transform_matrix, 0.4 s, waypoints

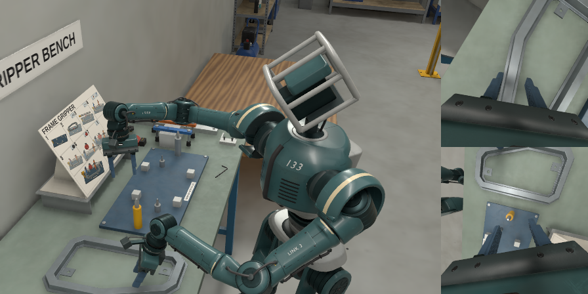R 465 -375 264, 0 18 -98, 97 -25 -4, 58. L 525 -101 71, 37 -14 -92, -37 -93 -1, 46. Base. Camera 786 801 1086, -43 -74 -51, -88 48 5
right matrix: 0.249 0.968 0.002 0.465 0.953 -0.246 0.177 -0.375 0.172 -0.042 -0.984 0.264; gripper: 0.058
left matrix: 0.852 -0.369 0.371 0.525 -0.340 -0.930 -0.142 -0.101 0.397 -0.006 -0.918 0.071; gripper: 0.046
base: 0.000 0.000 0.000

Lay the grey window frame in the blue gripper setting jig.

right matrix: 0.103 0.994 -0.024 0.480 0.990 -0.100 0.102 -0.375 0.099 -0.035 -0.995 0.240; gripper: 0.050
left matrix: 0.852 -0.370 0.371 0.525 -0.341 -0.929 -0.142 -0.101 0.397 -0.005 -0.918 0.067
